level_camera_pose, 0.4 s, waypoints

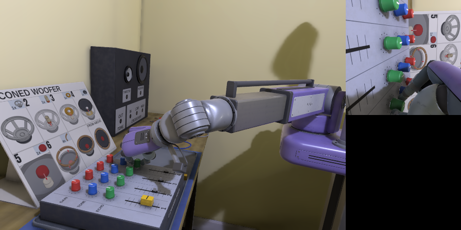R -78 263 576, -5 72 69, -100 0 -7, 0, tips 16 33 122, 16 62 122, 7 33 70, -8 29 65, -17 31 57. Camera 332, 2 22 98, 100 -7 0
R481566394495572569400500493000t500500500i500500500m500500500r500500500l500500500

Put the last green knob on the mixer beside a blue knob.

R481564394495572569400500493005t501495500i500506501m500500502r500500501l500500502
